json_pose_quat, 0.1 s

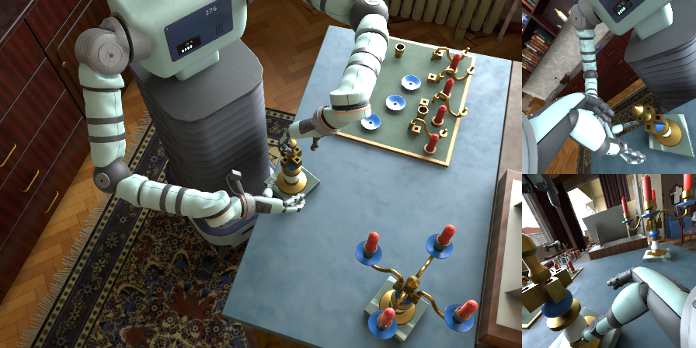R 483 -20 99, -33 82 -47, 93 38 0, 78, tips 13 -6 105, 18 82 106, 3 86 105. L 483 24 268, 1 0 -100, 60 80 0, 42, tips 13 -12 105, 20 -67 105, 5 -67 105. Base. Camera 986 -366 1258, -44 24 -87, 57 82 -6
{"right": {"position": [0.483, -0.020, 0.099], "rotation": [0.425, -0.479, -0.713, -0.287], "gripper": 0.078, "thumb": [0.013, -0.006, 0.105], "index": [0.018, 0.082, 0.106], "middle": [0.003, 0.086, 0.105]}, "left": {"position": [0.483, 0.024, 0.268], "rotation": [0.004, 0.319, 0.948, 0.000], "gripper": 0.042, "thumb": [0.013, -0.012, 0.105], "index": [0.020, -0.067, 0.105], "middle": [0.005, -0.067, 0.105]}, "base": [0.000, 0.000, 0.000]}

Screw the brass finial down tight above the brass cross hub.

{"right": {"position": [0.466, -0.021, 0.132], "rotation": [0.468, -0.481, -0.658, -0.343], "gripper": 0.080, "thumb": [0.013, -0.008, 0.104], "index": [0.018, 0.086, 0.105]}, "left": {"position": [0.484, 0.021, 0.271], "rotation": [0.003, 0.252, 0.968, 0.000]}}
